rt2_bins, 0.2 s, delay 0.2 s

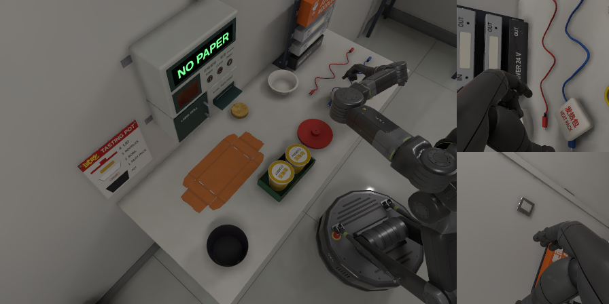R 508 -95 624, 69 72 2, 71 -68 -18, 96, tips 15 -12 123, 21 106 124, 4 106 125, -13 107 122, -28 104 102. L 550 13 99, 19 54 -82, -95 32 0, 52, tips 15 -1 124, 15 -93 125, 6 -44 74, -10 -40 66, -22 -39 60. Base. Camera -75 881 1124, 46 -21 -87, -42 -91 0

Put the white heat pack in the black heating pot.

0 128 128 128 128 128 128 0 128 128 128 128 128 128 128 128 128 128 128 128 128 128 128 131 134 108 131 129 130 116 128 128 128 128 128 128 128 128 128 128 128 128 128 128 128 128 128 128
